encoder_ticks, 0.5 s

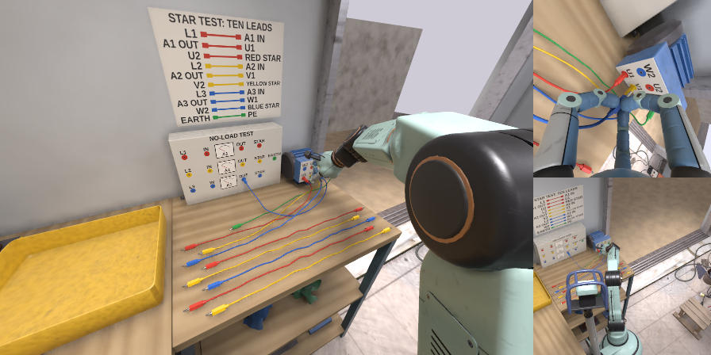R joints 34 4 93 45 38 4, 573 -245 966, 69 -5 -73, 31 -88 35, 6, tips 0 -13 133, 5 3 130, -12 8 133. Torso joints 40. Base. Head -24 30. Camera 100 173 1307, 79 -35 -51, -41 -91 0
2439,2096,3111,2560,2483,2095,6,0,-13,133,5,3,130,-12,8,133,40,0,0,2048,1774,2395

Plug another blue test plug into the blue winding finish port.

2439,2122,3083,2586,2507,2055,0,0,-11,131,5,3,131,-9,5,131,40,0,0,2048,1775,2395
